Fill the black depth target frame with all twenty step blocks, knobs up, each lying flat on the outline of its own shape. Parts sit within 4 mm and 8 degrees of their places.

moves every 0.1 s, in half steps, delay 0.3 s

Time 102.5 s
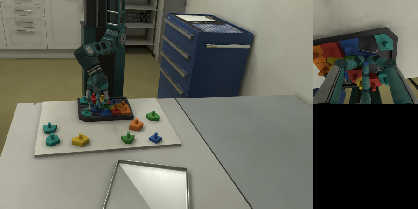C527 R447657538500600501408500540011t500487652i512507652m488507652e456595606

hold
R500492500t500498500m498501500
R503482500497502500500t500497500i502501500m497502500
R512468492497514500500t500497500i503501500
R525458483498528501500t500497500
R540470473500548500500
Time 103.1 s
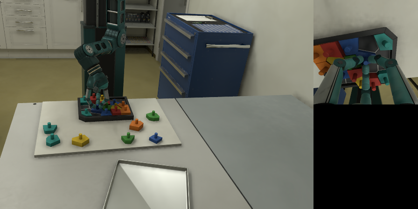C527 R447656538500600501409500540016t500484652i514508652m486508652e456595606

R549490465500562500500
R540504473500548500500
R524510485499528498500
R509510492
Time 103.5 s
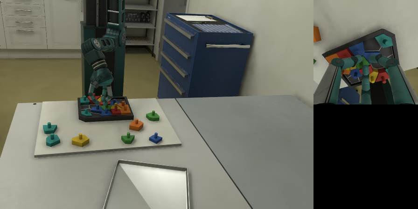C527 R453650534500600500423500564022t500481652i516509652m484509652e456594609

R503506497
R500502500498500501500
hold
hold
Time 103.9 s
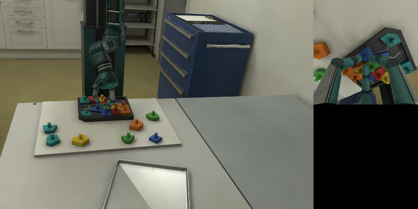C527 R458651531500600500436500577022t500480652i516509652m484509652e455594610

R500510500
R500518500
R500522500
R500520500t500502500i499499500m502499500
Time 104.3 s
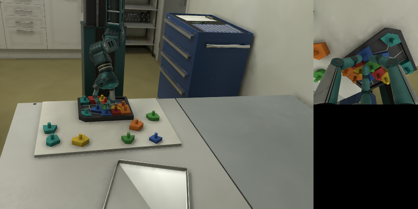C527 R458652531500600500436500577022t500480652i516510652m484509652e455594610

R500516500t500504500i497498500m504498500
R500510500
Rt500504500i497498500m504498500
Rt500504500i497498500m504498500
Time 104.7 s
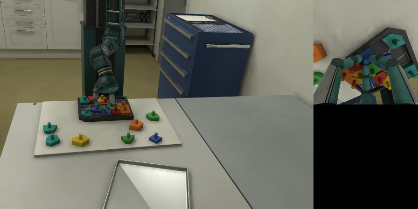C527 R458656531500600500436500577020t500481652i516509652m484509652e455594610

Rt500504500i497498500
Rt500501500i496498500
Rt500504498i495497497m506496496
R500498500t500508495i489494493m512493492
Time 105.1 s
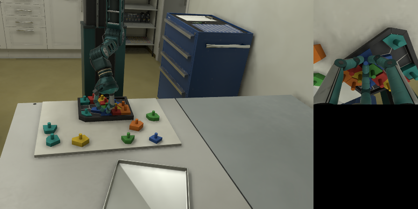C527 R458657531500600500436500577011t500486652i512507652m489507653e455594610

R500490500t500510494i488493492m514492491
R500480500t500509495m512493493
R501466502
R503458500
R503474500i489494494
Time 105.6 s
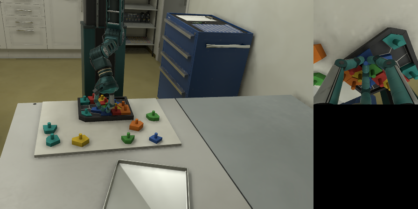C527 R458656531500600500436500577008t500487651i511506651m490506652e455594610

hold
hold
hold
R500502500500502500500
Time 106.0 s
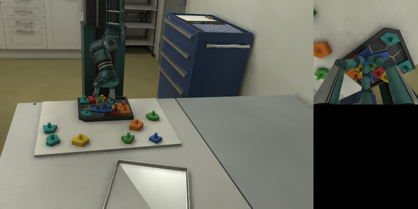C527 R458649531500600500436500577008t500488651i511506651m490506652e455594610

hold
R500500500
hold
hold
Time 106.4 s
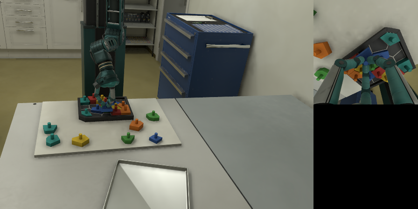C527 R458650531500600500437500577008t500488651i511506651m490506652e454594610

R502502499501504502500
R502506499504508502500
R502508499
R502510499
R500512500
R500514500
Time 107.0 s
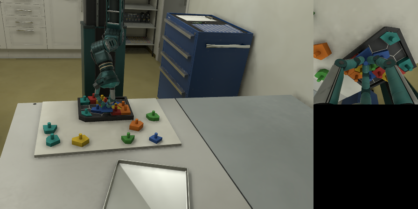C527 R459650531499600501439498579008t500488651i511506651m490506652e454594610

R501516502
R501516502
R501516502
R500514500t500506497i492495495m509494495
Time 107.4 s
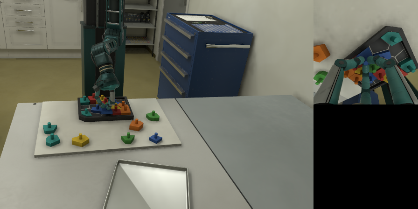C527 R459653531499600502440498580008t500488651i511506651m490506652e454594610

R500510500t500502499i497498498m503498498
Rt500499500i501500500m499500500
R500502500t500499500i501501500m499501500
Rt500498500i501501500m499501500
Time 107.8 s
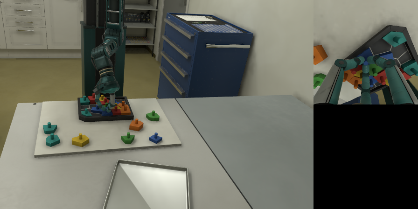C527 R459656531499600502440498580008t500487651i511506651m490506652e454594610

Ri501501500m499501500
hold
R500498500
R500494500497500500500t500499500m498501500
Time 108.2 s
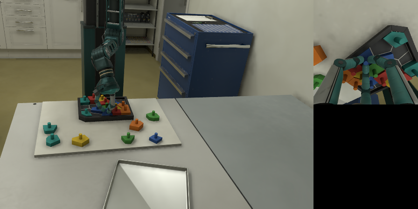C527 R459657531499600502440498580012t500485652i513507652m488507652e454594610

R500488500496500498500t500497500i503502500m496502500
R502478496
R505472490t500497501i503502501
R517480474
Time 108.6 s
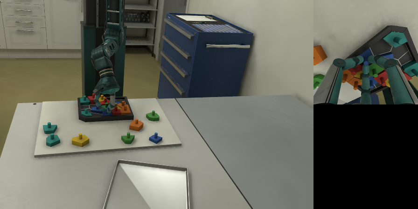C527 R459657531499600501440498580014t500485652i513508652m487507652e454594610

R530490455500502500500
R544496435
R555498417502504499500
R560500408
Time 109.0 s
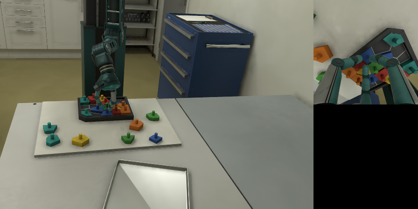C527 R461652528500600499440500580021t500481652i517510652m484509652e454594608

R562500406499504498500
R561498409497504500500
R558498412497504500500
R547500429499504498500
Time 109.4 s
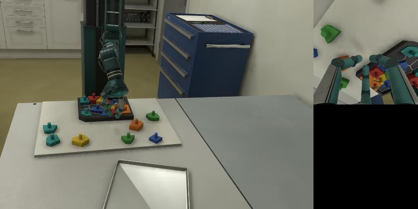C527 R472652511500600501441499581022t500481653i517510653m484509652e454595591

R536502447
R521504469
R508506485
R502506496
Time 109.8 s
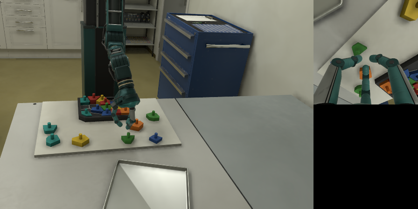C527 R484652493500600500444500583022t500481653i517510653m484509652e459590572

R500504500
hold
hold
hold
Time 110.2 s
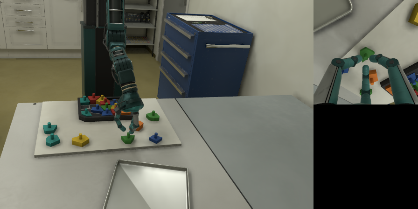C527 R487653488500600500444500583022t500481653i517510653m484509652e461588567

R500508500
R500518500
R500522500
R500520500t500503500i497498500m502499500
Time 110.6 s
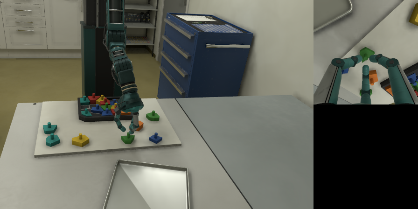C527 R487653488500600500444501583022t500481653i517510653m484509652e461588567

R500514500t500505500i495497500m504498500
R502508499t500505500
R500504500t500505500i495497500m504498500
Rt500504500m504498500
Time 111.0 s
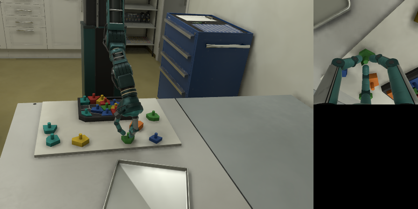C527 R487658488500600500444500583020t500482653i516509653m484509652e461588566

Rt500503499i496498498m503498499
Rt500507496i490494494m508495495
Rt500511493i485491490m514492491
hold
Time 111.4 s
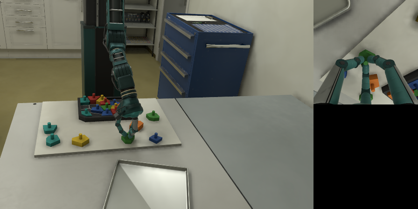C527 R487658488500600500444501583010t500487653i512507653m488507653e461588566

R500490500t500508495i488493492m511494493
R501476502500496500500i488493493
R500454506500484500500
R498436510497468500500
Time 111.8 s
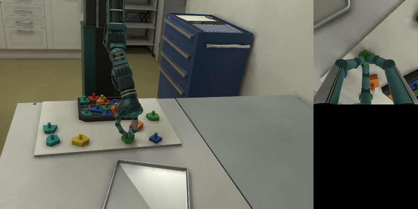C527 R487658488500600500444500583008t500488651i510506652m489506651e461588566

R496434517497446500500t500509496i487493492m512493493
R496444522497428500500t500511495i486491491m514492492
R495464525493418501500t500512494i484490489m515491490
R495484525489414502500t500513494i483490489m516490490
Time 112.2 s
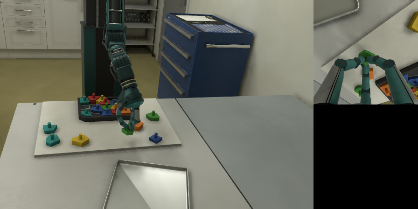C527 R487647490500600498430502572008t500488651i510506652m489506651e460589568

R495496528483414502500
R495500528479416503500t500513493
R494502529474418504500
R495500528470420508500
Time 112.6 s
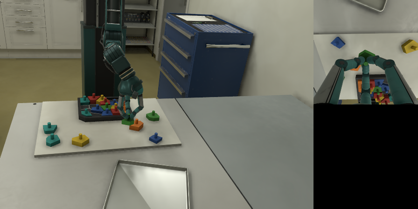C527 R486641495502600491402504518007t500488651i510506652m489506651e458589569

R495500531468422512500
R495502531466422516500
R494502529462424520500
R495502531462426523500
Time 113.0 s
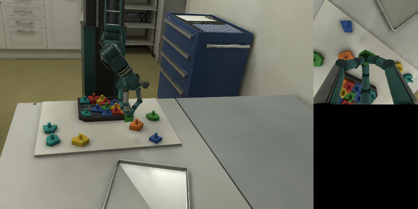C527 R485641501508596472410495457007t500489651i510506652m489506651e456591574

R495502534463426527500
R494500532465428533500
R495500534470428539500
R496500535476430542500
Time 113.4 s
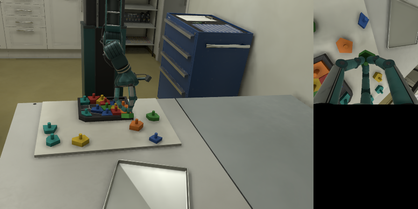C527 R484641508516587453449466421007t500489651i510506652m489506651e455594584

R495500536481430546500
R493500538483430547500
R493502541483430547500
R492500542485428547500
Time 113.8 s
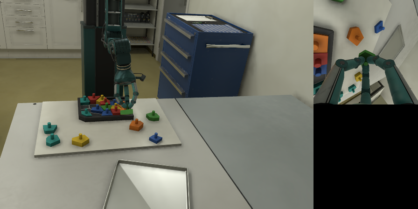C527 R483641515520581444509442419007t500489651i510506652m489506651e454595594

R493498543490428549500
R494500545495430549500
R491500548501430547500
R490500549507428544500
